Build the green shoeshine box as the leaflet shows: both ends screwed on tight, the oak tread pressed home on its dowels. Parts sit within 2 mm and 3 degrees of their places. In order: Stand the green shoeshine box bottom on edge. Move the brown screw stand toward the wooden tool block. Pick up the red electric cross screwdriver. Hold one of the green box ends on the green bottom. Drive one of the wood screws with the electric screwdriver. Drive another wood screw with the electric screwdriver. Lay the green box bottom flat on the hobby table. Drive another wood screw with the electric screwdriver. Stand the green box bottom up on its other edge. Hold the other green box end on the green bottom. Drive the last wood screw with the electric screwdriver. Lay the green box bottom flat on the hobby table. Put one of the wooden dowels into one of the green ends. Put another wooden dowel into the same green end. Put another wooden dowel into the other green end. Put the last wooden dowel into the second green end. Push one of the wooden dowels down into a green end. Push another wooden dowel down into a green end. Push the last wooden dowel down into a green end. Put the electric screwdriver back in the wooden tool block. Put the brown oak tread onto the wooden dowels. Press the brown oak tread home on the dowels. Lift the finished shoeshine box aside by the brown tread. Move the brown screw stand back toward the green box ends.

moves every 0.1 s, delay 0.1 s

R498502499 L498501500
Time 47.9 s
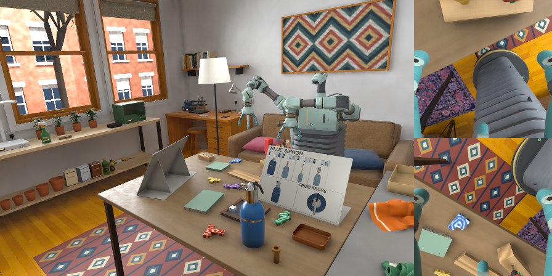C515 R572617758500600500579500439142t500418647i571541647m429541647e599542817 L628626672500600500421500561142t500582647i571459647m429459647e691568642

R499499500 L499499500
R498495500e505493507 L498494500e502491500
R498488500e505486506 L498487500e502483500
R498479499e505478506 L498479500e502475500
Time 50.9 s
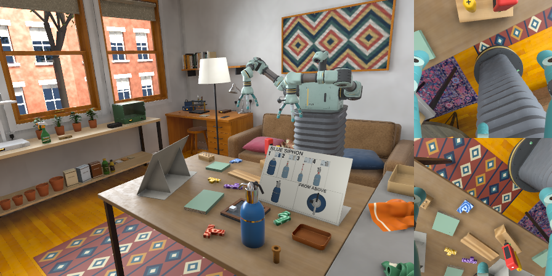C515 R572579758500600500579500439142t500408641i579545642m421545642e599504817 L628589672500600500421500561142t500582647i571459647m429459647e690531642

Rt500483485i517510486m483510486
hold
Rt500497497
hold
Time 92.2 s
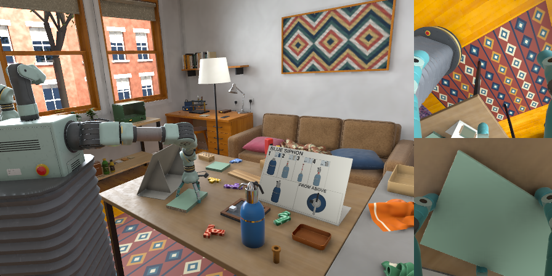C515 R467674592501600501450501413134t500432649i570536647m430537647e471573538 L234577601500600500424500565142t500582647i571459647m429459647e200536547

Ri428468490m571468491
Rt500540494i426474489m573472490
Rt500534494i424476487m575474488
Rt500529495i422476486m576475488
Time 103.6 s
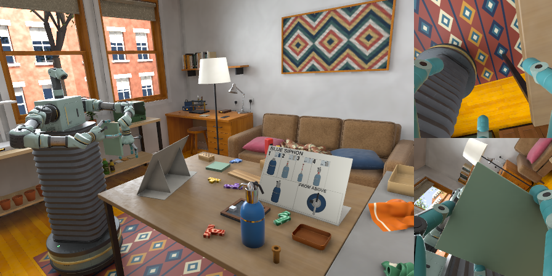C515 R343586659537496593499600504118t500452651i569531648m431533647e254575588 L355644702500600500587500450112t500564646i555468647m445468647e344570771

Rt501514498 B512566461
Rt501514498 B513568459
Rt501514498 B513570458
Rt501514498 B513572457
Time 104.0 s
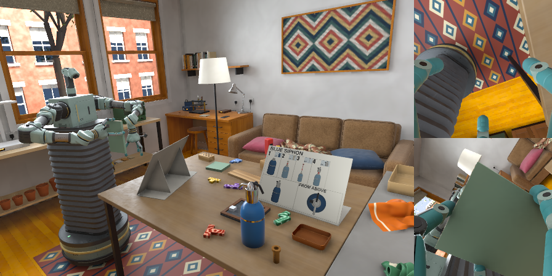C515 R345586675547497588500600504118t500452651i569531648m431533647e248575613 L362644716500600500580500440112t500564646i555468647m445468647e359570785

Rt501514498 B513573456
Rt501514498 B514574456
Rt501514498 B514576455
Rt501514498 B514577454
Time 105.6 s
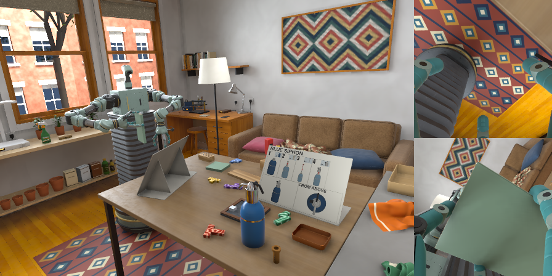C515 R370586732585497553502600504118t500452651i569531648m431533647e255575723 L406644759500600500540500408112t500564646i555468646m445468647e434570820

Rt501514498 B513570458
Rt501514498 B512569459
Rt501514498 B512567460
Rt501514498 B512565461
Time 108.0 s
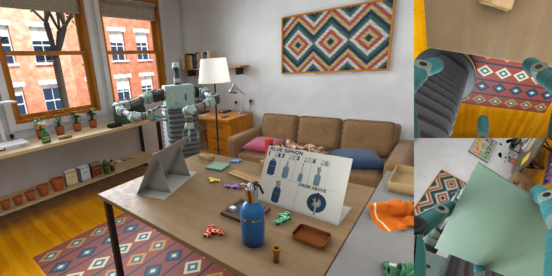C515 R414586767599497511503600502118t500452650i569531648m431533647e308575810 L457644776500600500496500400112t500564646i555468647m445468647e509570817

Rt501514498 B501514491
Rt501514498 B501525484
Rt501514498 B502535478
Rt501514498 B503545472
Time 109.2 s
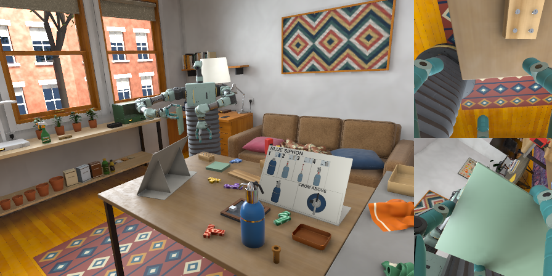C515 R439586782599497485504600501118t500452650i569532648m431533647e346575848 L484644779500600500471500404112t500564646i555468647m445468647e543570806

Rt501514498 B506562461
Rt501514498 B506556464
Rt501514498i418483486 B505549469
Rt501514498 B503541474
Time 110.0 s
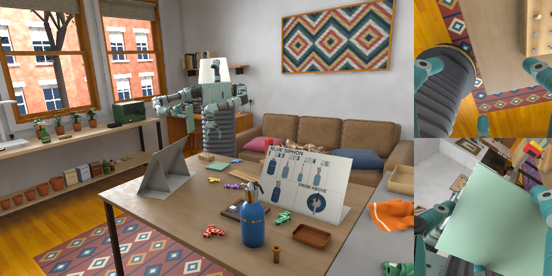C515 R457586788595497469504600501118t500452650i569532648m431533647e379575871 L501644778500600500456500410112t500564646i555468646m445468647e564570793

Rt501514498 B511511485
Rt501514498 B521521471
Rt501514498 B530531457
Rt501514498 B537538447
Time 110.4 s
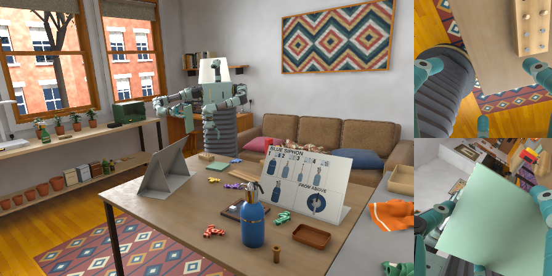C515 R455586785593496462504600500118t500452650i569532648m431533647e384575872 L497644772500600500449500414112t500564646i555468647m445468647e564570782

Rt501514498 B543543441
Rt501514498 B545544438
Rt501514498 B545541437
Rt501514498 B541538443
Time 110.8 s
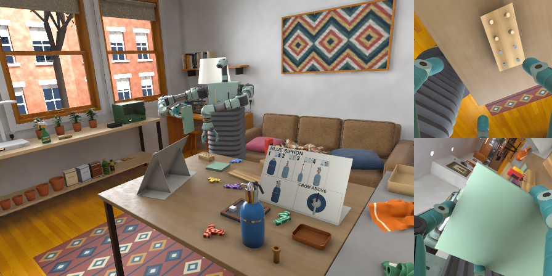C515 R451585778584496447504600500118t500452650i569532648m431533647e397576875 L491643758500600500435500424112t500564646i555468647m445468647e558571756

Rt501514498 B534533454
Rt501514498 B525526466
Rt501514498 B514516480
Rt501514498
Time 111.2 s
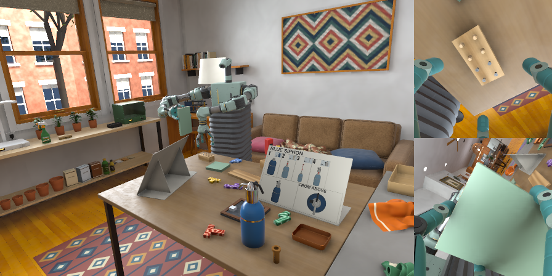C515 R448586771578497438504600500118t500452650i569532648m431533647e404576875 L485644747500600501427500432112t500564646i555468647m445468647e552571739

Rt501514498
Rt501514498
Rt501514498
Rt501514498
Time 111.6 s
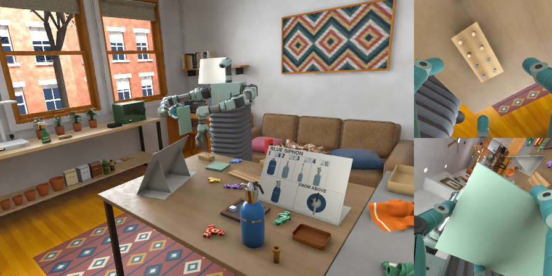C515 R447586774578496438504600499118t500452650i569532648m431533647e404576876 L485643749500600500427500432112t500564646i555468647m445468647e552571740

Rt501514498
Rt501514498
Rt501514498i417483486
Rt501514498
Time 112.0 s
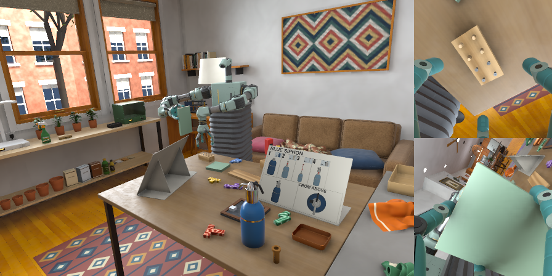C515 R448586772578497438504600500118t500452650i569532648m431533647e404576875 L485644748500600500427500432112t500564646i555468646m445468647e552571740

Rt501514498
Rt501514498
Rt501514498
Rt501514498
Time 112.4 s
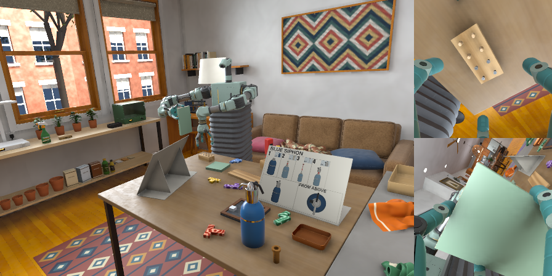C515 R448586773578497438504600499118t500452650i569532648m431533647e404576875 L485644748500600500427500432112t500564646i555468647m445468647e552571740

Rt501514498 L502506498
Rt501514498 L507517499
Rt501514498 L511529499
Rt501514498 L515537499
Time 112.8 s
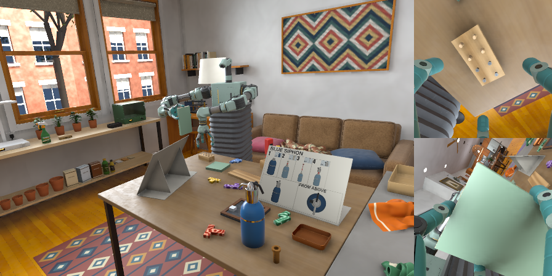C515 R448586773578496438504600499118t500452650i569532648m431533647e404576875 L487648748500600500427500432112t500564646i555468647m445468647e554573739

Rt501514498 L514535499
Rt501514498 L510524499
Rt501514498
Rt501514498 L501505499
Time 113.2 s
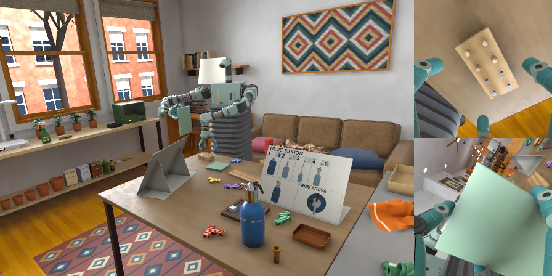C515 R448586773578497438504600499118t500452650i569532648m431533647e404576875 L491656748500600500427500432112t500564646i555468647m445468647e556579739

Rt501514498
Rt501514498
Rt501514498
Rt501514498
Rt501514498 L500502497
Rt501514498 L499503497
Rt501514498 L499503497
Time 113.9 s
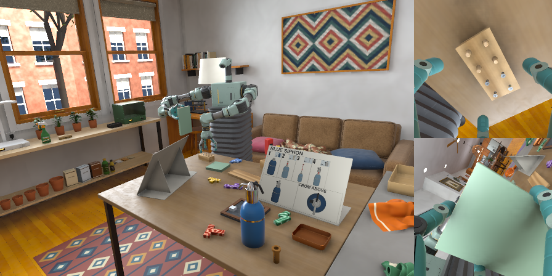C515 R448586773578497438504600499118t500452650i569532648m431533647e404576875 L491657748500600500427500432112t500564646i555468647m445468647e556579739

Rt501514498
Rt501514498 L500502498
Rt501514498
Rt501514498
Rt501514498
Rt501514498 L500505499
Rt501514498 L500510500
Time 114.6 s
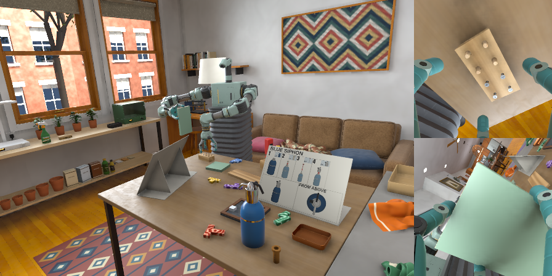C515 R448586773578497438504600499118t500452650i569532648m431533647e404576875 L491657748500600500427500432112t500564646i555468647m445468647e556579739

Rt501514498 L500516501500499500500
Rt501514498 L499521501
Rt501514498 L499525500
Rt501514498 L499527499
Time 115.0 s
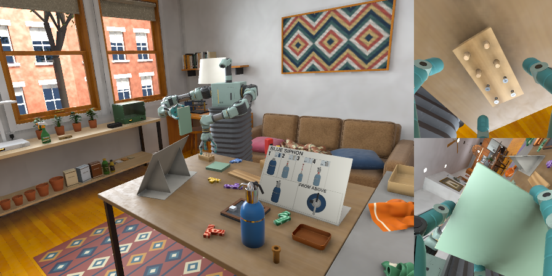C515 R448586773578497438504600499118t500452650i569532648m431533647e404576875 L490663749500600500428500431112t500564646i555468647m445468647e556583741

Rt501514498 L500525498
Rt501514498 L500521498
Rt501514498 L500515499
Rt501514498 L500509499
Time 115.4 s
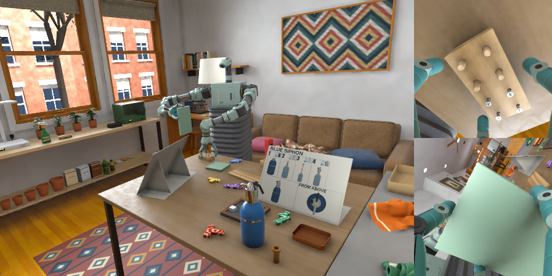C515 R448586773578497438504600499118t500452650i569532648m431533647e404576875 L491669749500600500428500431112t500564646i555468647m445468647e555587742

Rt501514498
Rt501514498 Lt500498500i499501500m501501500
Rt501514498 Lt500494500i495503500m505503500
Rt501514498
Rt501514498 Li495503500m505503500
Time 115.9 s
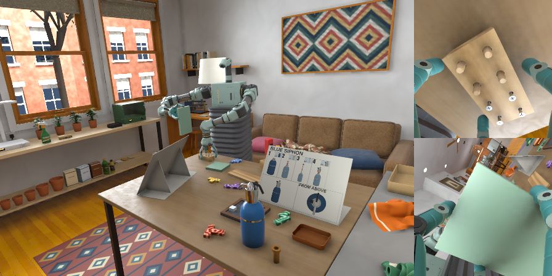C515 R448586773578497438504600499118t500452650i569532648m431533647e404576875 L491670749500600500428500431105t500560646i553470646m447470646e555588743

Rt501514498 Li495503500m505503500
Rt501514498 Lt500499500i495503500m505503500
Rt501514498 Lt500498500i495503500m505503500
Rt501514498 Lt500497500i495503500m505503500
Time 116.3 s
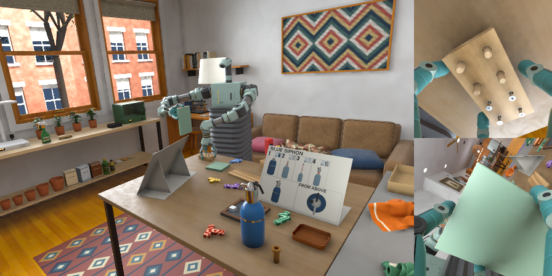C515 R448586773578497438504600499118t500452650i569532648m431533647e404576875 L491670749500600500428500431095t500558646i547473646m453473646e555588743

Rt501514498 Lt500496500i495503500m505502500
Rt501514498 Lt500496500i495502500m505502500
Rt501514498 Lt500496500i496502500m504502500
Rt501514498 Lt500496500i496502500m504503500
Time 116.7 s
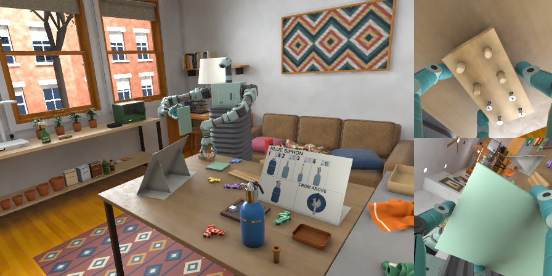C515 R448586773578497438504600499118t500452650i569532648m431533647e404576875 L491670749500600500428500431084t500553646i541476646m459476646e555588743

Rt501514498 Lt500495500i496503500m504503500
Rt501514498 Lt500500501i496503500m504503500
Rt501514498 Lt500501500i496503500m504503500
Rt501514498 Li501500500m504503500
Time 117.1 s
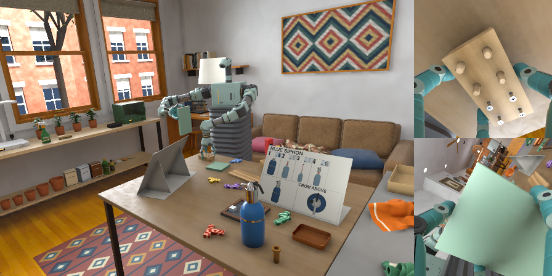C515 R448586773578497438504600499118t500452650i569532648m431533647e404576875 L491670749500600500428500431077t500552647i538478647m462478647e555588743

Rt501514498 Lm504503500
Rt501514498 Lm504503500
Rt501514498 Li501500500m504503500
Rt501514498 Lt500495500i494503499m505503499
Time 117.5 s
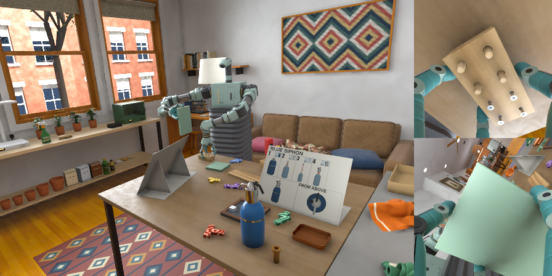C515 R448586773578497438504600499118t500452650i569532648m431533647e404576875 L491670749500600500427500431076t500553647i538478647m466479647e555588743

Rt501514498 Lt500487499i485508497m512508496
Rt501514498 Lt500480498i478513494m520513493
Rt501514498 Lt500479497m518514493
Rt501514498 Lt500475496i487514495m515516494
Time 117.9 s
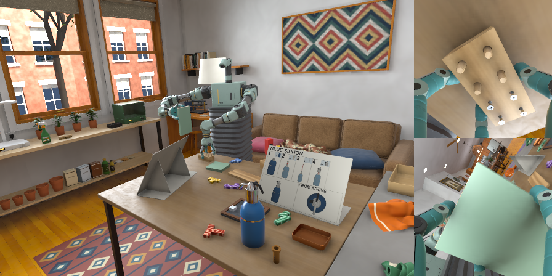C515 R448586773578497438504600499118t500452650i569532648m431533647e404576875 L491670749500600500428500431063t500551647i528480645m473481645e555588743

Rt501514498 Lt500476495i493514496m509516495
Rt501514498 Lt500477496i495515496m507517495
Rt501514498 Lm506518495
Rt501514498 Li496516496m505518495
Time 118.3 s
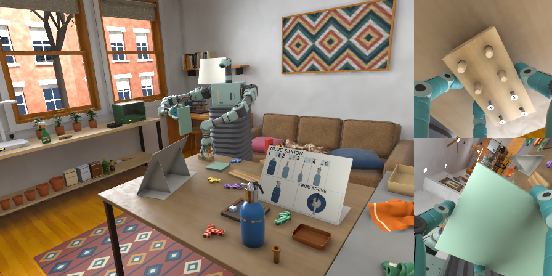C515 R448586773578497438504600499118t500452650i569532648m431533647e404576875 L491670749500600500428500431057t500551647i523481644m478482644e555588743

Rt501514498
R501502498t501514498 L499500498i497516497m504519496
R506506495t501514498 L499494498i488511495m513512494
R512512491t501514498 L501487497
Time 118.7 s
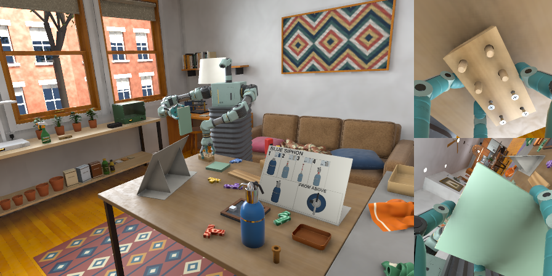C515 R448586773578497438504600499118t500452650i569532648m431533647e404576875 L491670749500600500428500431057t500552646i524483644m478483645e555588742

R520520485t501514498 L505479494500497500500
R525526481t501514498 L513476488501491500500i492512495m509514494
R529530479t501514498 L526479478501481500500i494513496m506515495
R531531478t501514498 L539486468501471500500
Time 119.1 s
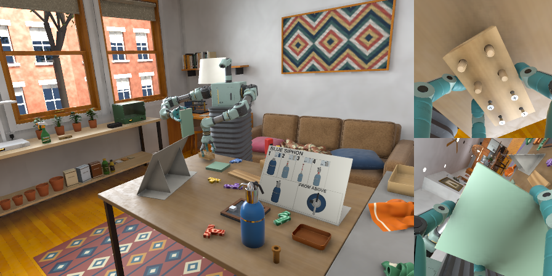C515 R454592769578496438504600499118t500452650i569532648m431533647e405581870 L493663747500600500431500427053t500552646i519482644m483481644e560583739

R531532478500500501500t501514498 L548493462500464500500
R531532478t501514498 L552497458500462500500
R531532478t501514498 L553499458500461500500i495513496m505516495
R531532479t501514498e509521481 L553501457500461500500
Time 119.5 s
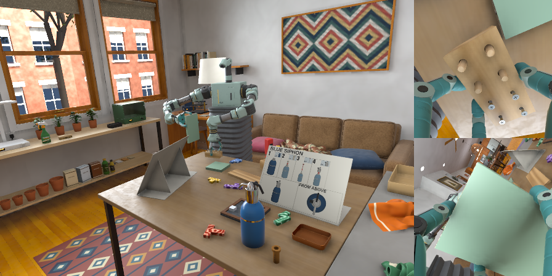C515 R465603762578497438503600499118t500452650i569532648m431533647e408589862 L508660735500600500464500407053t500552646i519482644m483482644e577582734

R531532479t501514498 L553502457500461500500
R530532478500499501500t501514498 L553502457500461499500i495514496m505516495
R530532478t501514498 L553501457500461499500
R531532478t501514498 L553502457500461499500i496515496m504517495
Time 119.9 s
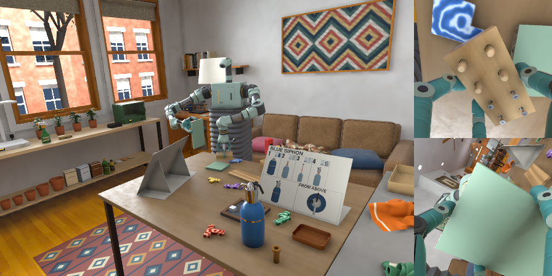C515 R475613756579497439503600499118t500452650i569532648m431533647e412597854 L526660722500600500509500400053t500552646i520482644m482482644e593583734

R531532478t501514498 L553503457500461500500
R531532479t501514498 L553505457500461500500
R530532479t501514498 L553510458500461500500
R529531480t501514498 L550513460500463499500
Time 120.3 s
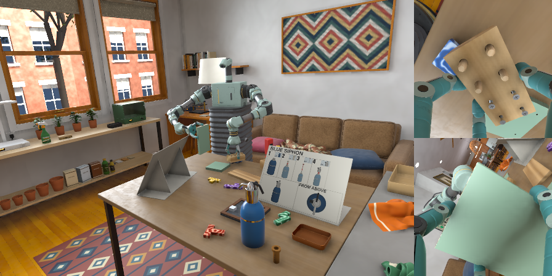C515 R486623749579497439503600499118t500452650i569532648m431533647e419606846 L544661709500600500551501414053t500552646i520483644m482482644e605584735

R524527482t501514498 L542514466500469499500i497514496m503517495
R519521486t501514498 L532512473499477499500
R510513491t501514498 L518508483499486500500
Rt501514498
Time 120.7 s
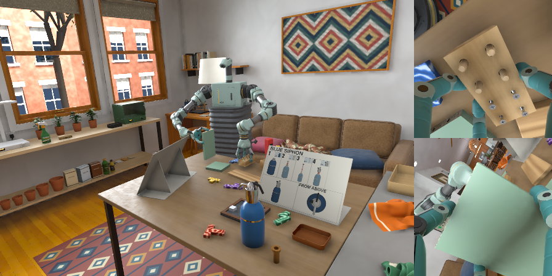C515 R494631744579497439502600499118t500452650i569532648m431533647e425612841 L558665699500600500577500436053t500553646i520483643m482483643e610586737

Rt501514498 Li498514497m502517496
Rt501514498
Rt501514498
Rt501514498
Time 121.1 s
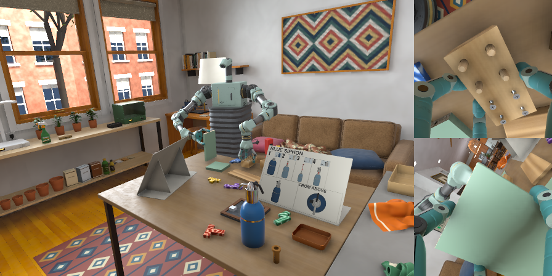C515 R495632743579498439502600499118t500452650i569532648m431533647e426612840 L560666698500600500579500439053t500553646i520483643m482483644e611586737

Rt501514498
Rt501514498
R500501498t501514498 L498500499i499515497m501517496
Rt501514498
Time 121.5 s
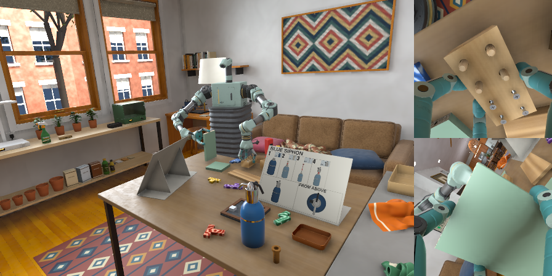C515 R495632743579498439502600499118t500452650i569532648m431533647e426612840 L560666698500600500579500439053t500553646i520483643m482483644e611586737

Rt501514498
Rt501514498
Rt501514498
Rt501514498 Li500515497m500517496
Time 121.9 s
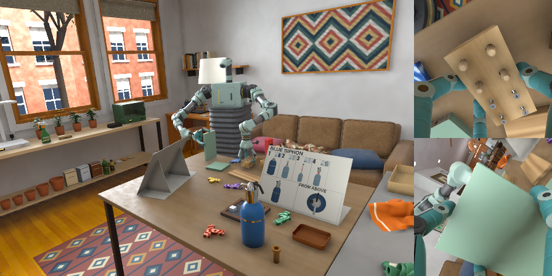C515 R495632743579498439502600499118t500452650i569532648m431533647e426612840 L560665698500600500579500439053t500553646i520483643m482483644e611586737

Rt501514498
Rt501514498 L499505499
Rt501514498 L500511499
Rt501514498 L500515500500499499500
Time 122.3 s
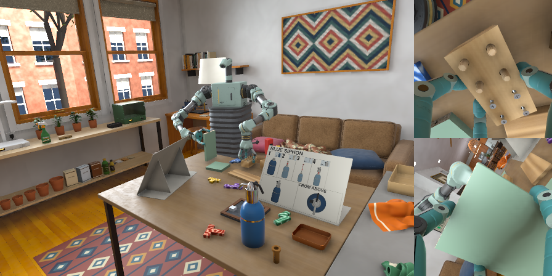C515 R495632743579498439502600499118t500452650i569532648m431533647e426612840 L560666698500600500579500439053t500553646i520484643m481484643e610587737

Rt501514498 L500516499
Rt501514498 L499512499i501515497m500516497
Rt501514498
Rt501514498
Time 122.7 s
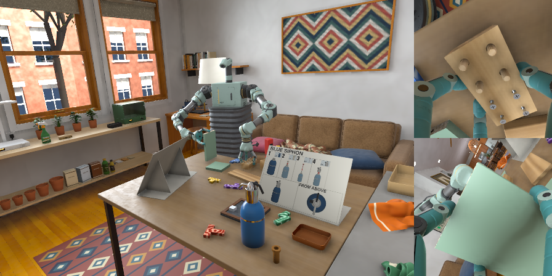C515 R495632743579498439502600499118t500452650i569532648m431533647e426612840 L560670698501600500580499440053t500554646i520484643m482484643e609589737

Rt501514498
Rt501514498
Rt501514498
R498501499t501514498
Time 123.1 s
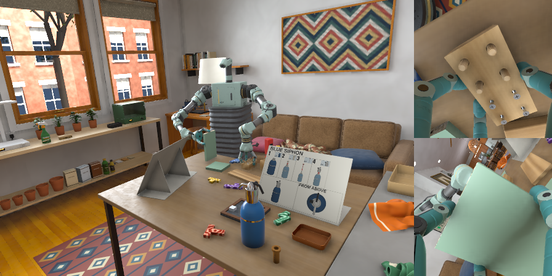C515 R495632743579498439502600499118t500452650i569532648m431533647e426612840 L560670698501600500580499440054t500554646i520484643m481484643e609589737

R497501500499500501500t501514498e495496504
R497502500t501514498
R497502500t501514498
Rt501514498
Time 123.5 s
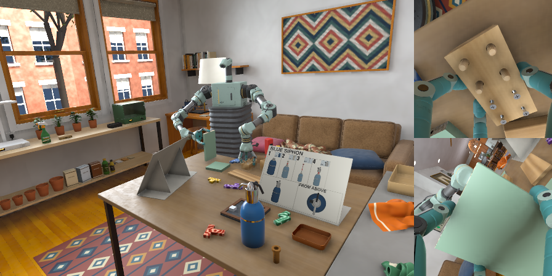C515 R494632743579498439501600498118t500452650i569532648m431533647e425611840 L560670698501600500580499440053t500554646i520484643m482484643e609589737

Rt501514498
Rt501514498
Rt501514498
Rt501514498
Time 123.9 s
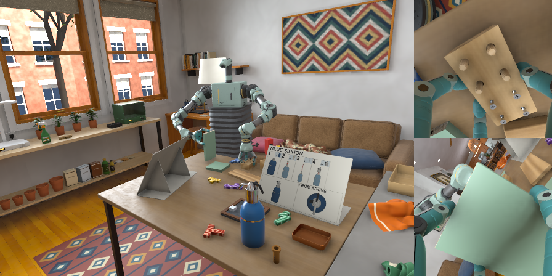C515 R494632743579498439501600498118t500452650i569532648m431533647e425611840 L560670698501600500580499440053t500554646i520484643m482484643e609589737

R499504498t501514498
R499508498500499499500t501514498
R500511499t501514498
R500513499t501514498
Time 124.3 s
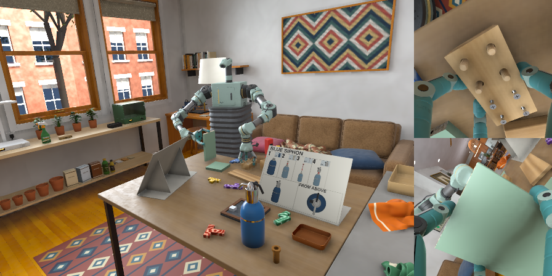C515 R494633743579498439501600498118t500452650i569532648m431533647e426611840 L560670698501600500580499440053t500554646i520484643m482484643e609589737

R499511499t501514498
Rt501514498
Rt501514498
Rt501514498
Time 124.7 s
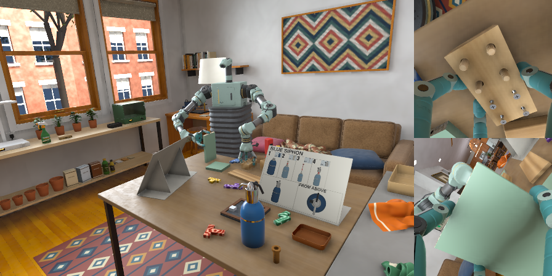C515 R494635743580497440502600498118t500451650i569531648m431533647e427613839 L560670698501600500580499440053t500554646i520484643m481484643e609589737

Rt501514498
Rt501514498
R499501499t501514498
Rt501514498
